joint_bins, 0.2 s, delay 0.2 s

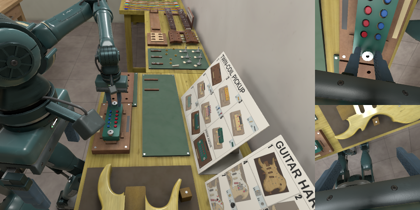R joints 146 48 -112 105 -50 102 -126, 364 -220 1163, 0 0 -100, 0 -100 0, 110. L joints 119 53 -121 131 -81 74 166, 338 198 920, 0 0 -100, -100 -8 0, 27. Torso joints 344. Base. Camera 525 -386 1471, -2 73 -68, 100 7 5

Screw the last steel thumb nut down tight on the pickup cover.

128 128 128 128 128 128 128 255 128 128 128 128 127 128 45 32 128 128 128 128
